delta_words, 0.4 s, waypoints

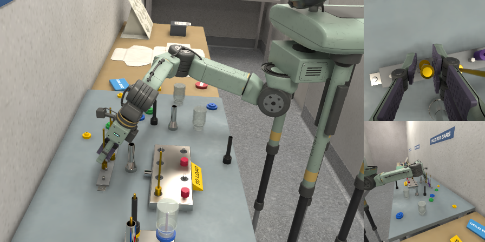R -189 659 978, -46 88 9, 19 0 98, 22. Base. Camera 715, 3 47 88, 100 -7 0

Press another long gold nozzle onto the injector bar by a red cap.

R right 0 tipaway 0 close 22 B499500500
